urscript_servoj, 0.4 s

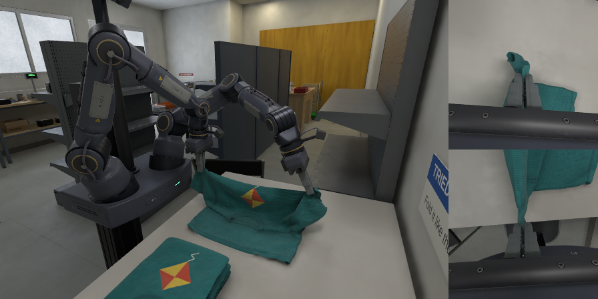R joints -37 35 14 111 -26 54 69, 309 46 945, 0 0 -100, 0 -100 0, 3. L joints -3 61 32 61 -65 56 -129, 693 45 944, 44 -4 -89, 7 -99 7, 3. Torso joints 503. Base. Camera 770 -631 1302, -44 83 -33, 89 46 -3
servoj([-0.6427, 0.6109, 0.2412, 1.9376, -0.4556, 0.9397, 1.1968]) # right
rq_move(249) # right
servoj([-0.0500, 1.0591, 0.5528, 1.0702, -1.1334, 0.9785, -2.2549]) # left
rq_move(249) # left
set_torso([0.503])
set_base([0.000, 0.000, 0.0000])

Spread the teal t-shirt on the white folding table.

servoj([-0.6967, 0.7403, 0.2143, 1.8906, -0.4884, 0.8659, 1.2629]) # right
rq_move(243) # right
servoj([-0.0006, 1.0846, 0.5267, 1.0822, -1.1347, 0.9641, -2.2922]) # left
rq_move(255) # left
set_base([0.000, 0.000, 0.0003])
